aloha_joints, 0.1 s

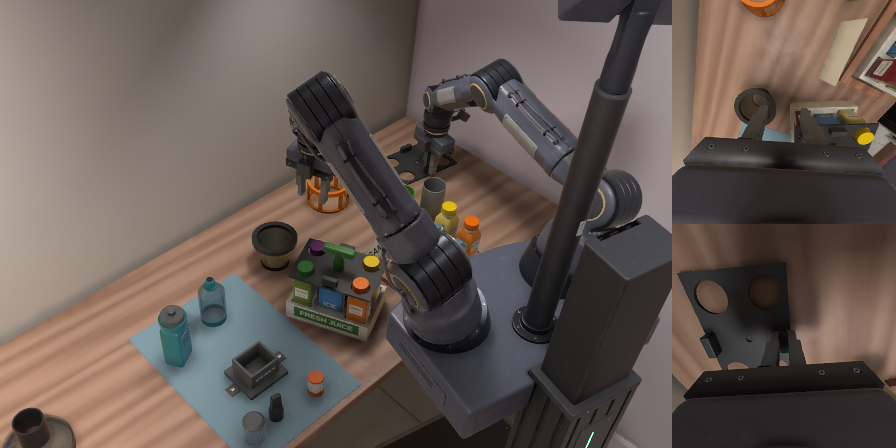R joints -7 80 -37 52 21 52 72, 633 -238 778, 0 0 -100, -100 -8 0, 11. L joints 5 38 12 95 -35 54 -31, 499 196 961, 0 0 -100, -84 -54 0, 46. Torso joints 575. Base. Camera -639 826 2092, 62 -38 -68, -49 -87 4
[0.090, 0.671, 0.207, 1.659, -0.602, 0.938, -0.538, 0.42, -0.124, 1.398, -0.640, 0.906, 0.359, 0.910, 1.259, 0.10, 0.575, 0.000, 0.000, 0.000]

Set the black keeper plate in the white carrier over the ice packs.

[0.090, 0.671, 0.207, 1.659, -0.602, 0.938, -0.538, 0.42, -0.132, 1.384, -0.642, 0.917, 0.357, 0.914, 1.259, 0.00, 0.575, 0.000, 0.000, 0.001]
